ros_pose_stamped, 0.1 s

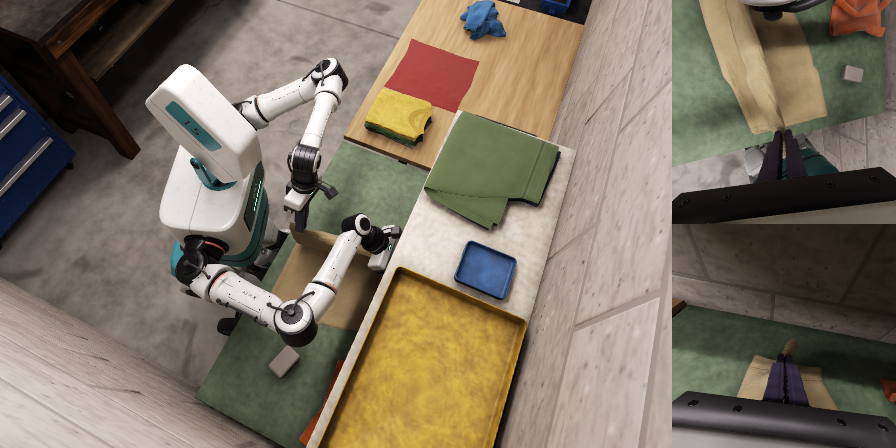R 627 -137 144, 74 -20 -64, -26 -96 0, 3. L 275 -47 197, -9 -25 -96, -32 -91 27, 7. Base. Camera 447 -559 1298, -6 43 -90, 99 11 -1
right_pose: {position: {x: 0.6268, y: -0.1369, z: 0.1435}, orientation: {x: 0.899, y: -0.121, z: 0.418, w: 0.056}}
right_gripper: {position: 0.0031}
left_pose: {position: {x: 0.2751, y: -0.0465, z: 0.1967}, orientation: {x: 0.977, y: -0.165, z: -0.024, w: 0.133}}
left_gripper: {position: 0.0066}
base: {forward: 0.0000, left: 0.0000, turn_left: 0.000}

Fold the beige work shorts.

right_pose: {position: {x: 0.6205, y: -0.1564, z: 0.1365}, orientation: {x: 0.897, y: -0.133, z: 0.417, w: 0.061}}
right_gripper: {position: 0.0007}
left_pose: {position: {x: 0.2648, y: -0.0752, z: 0.1856}, orientation: {x: 0.975, y: -0.166, z: -0.022, w: 0.148}}
left_gripper: {position: 0.0072}
base: {forward: -0.0002, left: 0.0000, turn_left: 0.000}
